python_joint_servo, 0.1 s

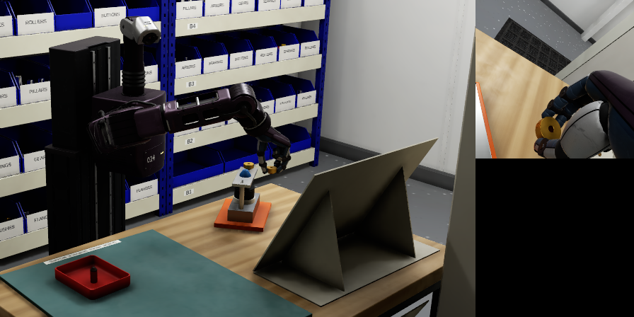R joints 119 50 -101 77 121 -71 -26, 552 -204 152, 1 0 -100, 60 80 0, 18, tips 13 22 104, 20 53 106, 4 53 105, -8 34 48, -18 33 44. Torso joints 504. Base. Camera 1176 -1876 759, -37 87 -31, 91 40 4
arm.servo_j([2.069, 0.866, -1.760, 1.347, 2.112, -1.240, -0.453])
arm.gripper.move(0.018)
arm.move_thumb(0.013, 0.022, 0.104)
arm.move_index(0.020, 0.053, 0.106)
arm.move_middle(0.004, 0.053, 0.105)
arm.move_ring(-0.008, 0.034, 0.048)
arm.move_little(-0.018, 0.033, 0.044)
torso.move(0.504)
base.move(0.000, 0.000, 0.000)

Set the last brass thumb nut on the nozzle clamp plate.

arm.servo_j([2.183, 0.891, -1.817, 1.318, 2.289, -1.396, -0.684])
arm.gripper.move(0.004)
arm.move_thumb(0.013, 0.038, 0.100)
arm.move_index(0.018, 0.043, 0.103)
arm.move_middle(0.005, 0.046, 0.102)
arm.move_ring(-0.008, 0.035, 0.047)
arm.move_little(-0.018, 0.034, 0.043)
